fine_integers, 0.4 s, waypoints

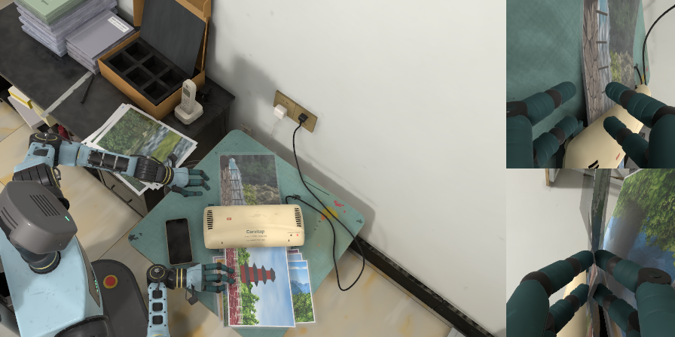R 482 -84 58, 92 -38 -3, -14 -26 -96, 0, tips 18 -4 132, 19 10 132, -19 8 132, -19 -6 132. L 526 241 70, 76 -25 -61, 58 -18 80, 25, tips 19 21 131, 19 -21 131, -19 -20 131, -19 21 131. Base. Camera 219 -513 1605, 28 42 -86, 90 -43 8
48240,-8383,5771,-12830,14135,-16767,0,1801,-418,13216,1857,988,13237,-1857,753,13249,-1857,-641,13211,52639,24113,6975,18619,13660,6681,2504,1861,2055,13120,1857,-2069,13108,-1857,-2044,13099,-1857,2062,13082,0,0,0

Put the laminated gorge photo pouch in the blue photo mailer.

48245,-8400,5765,-12821,14135,-16758,0,1834,2373,11415,1857,-3036,10350,-1857,-3010,10373,-1857,3014,10438,57746,21198,2807,18096,16315,7075,2505,1861,2056,13120,1857,-2069,13108,-1857,-2043,13099,-1857,2061,13082,0,1,0
